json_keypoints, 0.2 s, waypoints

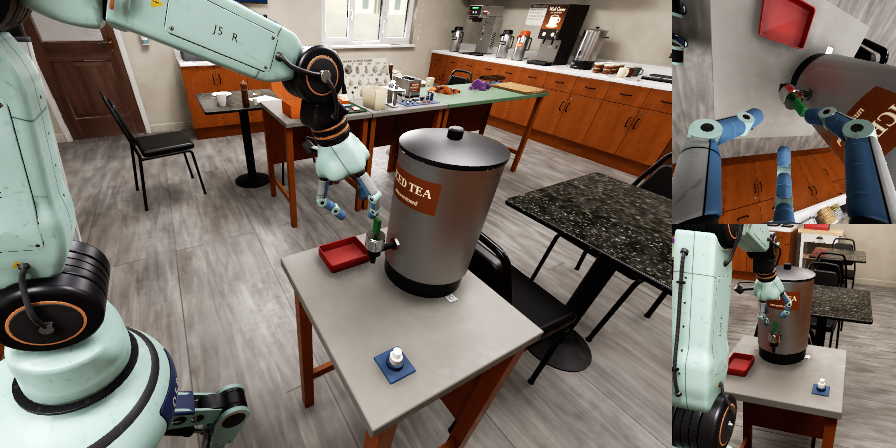R 450 20 1056, 35 -3 -94, 92 -17 35, 55, tips 0 -35 147, 31 17 147, -31 17 147. Camera 211 -436 1365, 32 76 -57, 93 -37 3
{"arm": {"points": [407.6, 23.7, 1167.9, 415.5, 26.6, 1042.5, 484.1, 13.8, 1068.6], "thumb": [0.0, -35.4, 146.7], "index": [30.5, 17.5, 146.7], "middle": [-30.7, 17.5, 146.5]}}

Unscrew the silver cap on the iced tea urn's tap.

{"arm": {"points": [410.0, 27.7, 1162.7, 418.9, 33.3, 1037.5, 486.5, 16.3, 1063.7], "thumb": [0.0, -36.0, 146.1], "index": [30.5, 17.3, 146.3], "middle": [-30.5, 17.3, 146.3]}}
